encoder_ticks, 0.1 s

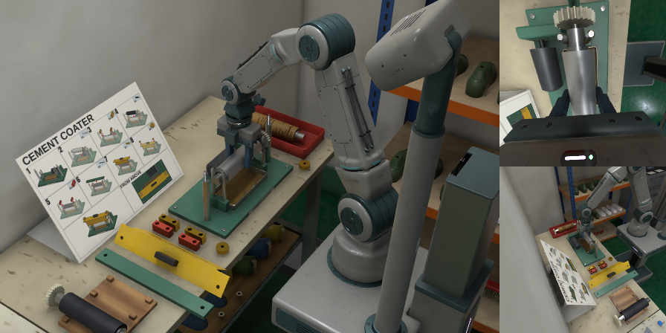R joints 15 22 3 115 -2 43 77, 490 -96 118, -1 0 -100, -100 -4 1, 48. Torso joints 484. Base. Camera -352 1030 1208, 46 -64 -62, -81 -59 1
2224,2297,2087,3360,2028,2540,2920,48,484,0,0,2048

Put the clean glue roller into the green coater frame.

2220,2329,2082,3373,2026,2494,2922,35,484,0,0,2048
